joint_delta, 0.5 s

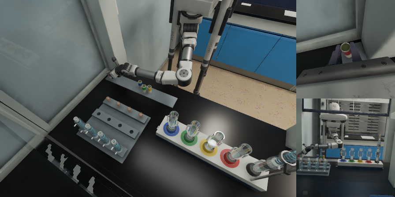R joints -25 76 98 107 94 31 15, 644 -423 71, -1 -84 -55, -100 1 0, 27. Torso joints 655. Base. Camera 1169 265 862, -47 -32 -82, -51 86 -4

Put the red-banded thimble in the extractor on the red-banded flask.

R497517483512491512486499 B500500500
